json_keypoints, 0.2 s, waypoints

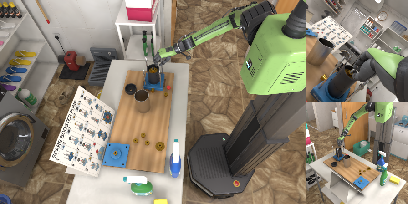R 435 -421 199, 46 -3 -89, 88 10 45, 13, tips 14 33 125, 24 61 125, 6 61 125, -10 40 66. Base. Camera 485 478 1169, 1 -54 -84, -99 9 -7
{"arm": {"points": [380.0, -417.7, 305.9, 420.6, -422.4, 191.9, 449.7, -419.1, 206.9], "thumb": [14.5, 32.9, 124.7], "index": [23.7, 61.0, 125.3], "middle": [6.2, 60.5, 125.3], "ring": [-9.9, 40.3, 65.8]}, "base": [0.0, 0.0, 0.000]}

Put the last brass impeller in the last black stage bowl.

{"arm": {"points": [379.5, -417.3, 305.7, 410.2, -423.6, 186.5, 460.0, -418.0, 212.4], "thumb": [14.5, 5.9, 126.7], "index": [21.7, 90.0, 128.3], "middle": [5.2, 42.5, 101.3], "ring": [-9.7, 41.1, 65.2]}}
